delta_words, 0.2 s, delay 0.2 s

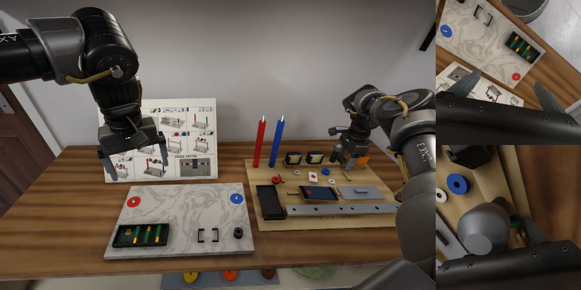R 512 546 592, 0 100 -2, 7 2 100, 64. L -191 342 351, 0 100 0, -91 0 -41, 110. Base. Head -24 38. Camera 567, 0 61 79, 100 0 0

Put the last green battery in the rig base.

R right 1 down 1 near 1 tipaway 0 close 54 L right 0 B500500500
